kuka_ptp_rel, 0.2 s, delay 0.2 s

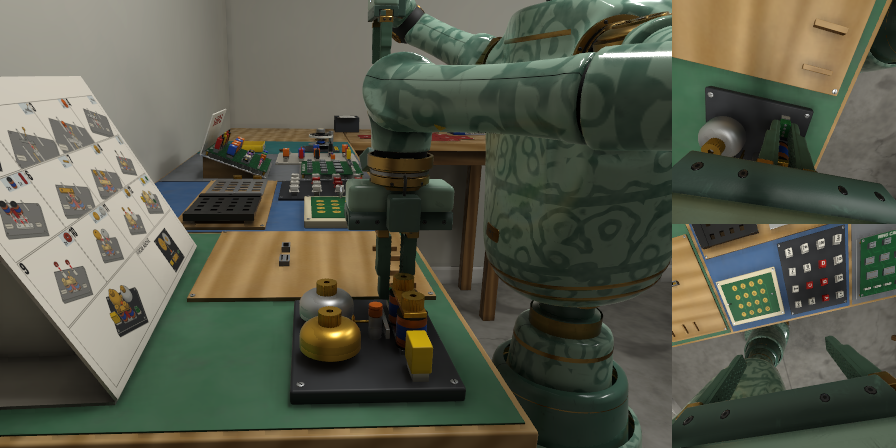R joints 131 58 -79 122 -110 144 -164, 332 -245 302, 0 0 -100, 0 -100 0, 110. L joints 82 75 -79 126 -131 106 -73, 387 332 35, 0 0 -100, -100 0 0, 13. Torso joints 293. Base. Camera 488 893 266, -6 -96 -27, -100 6 1

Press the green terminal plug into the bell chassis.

L: PTP_REL {A1 0.01, A2 0.01, A3 0.00, A4 0.05, A5 -0.02, A6 0.03, A7 0.03}
L: GRIP(27.6)
